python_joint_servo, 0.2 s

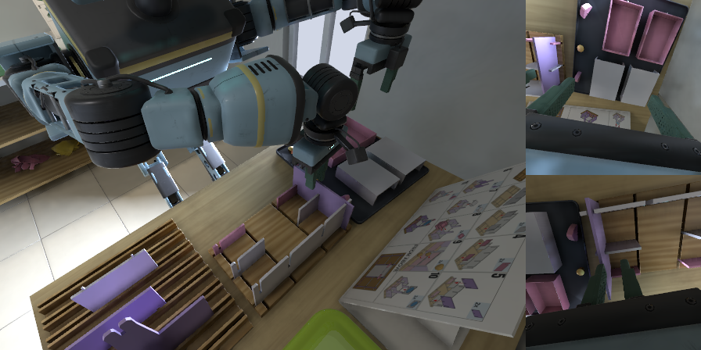R joints 132 -4 -99 69 -77 84 68, 526 88 894, 1 1 -100, 7 -100 -1, 22. L joints 143 55 -93 104 -75 100 -136, 495 293 999, 0 -1 -100, 10 99 -1, 110. Torso joints 335. Base. Camera 746 -237 1322, -53 43 -73, 66 75 -4
right.servo_j([2.310, -0.077, -1.725, 1.201, -1.346, 1.472, 1.180])
right.gripper.move(0.022)
left.servo_j([2.489, 0.951, -1.621, 1.808, -1.305, 1.754, -2.366])
left.gripper.move(0.110)
torso.move(0.335)
base.move(0.000, 0.000, 0.000)

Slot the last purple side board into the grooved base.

right.servo_j([2.323, 0.097, -1.714, 1.437, -1.358, 1.470, 1.066])
left.servo_j([2.489, 0.950, -1.621, 1.808, -1.305, 1.754, -2.366])
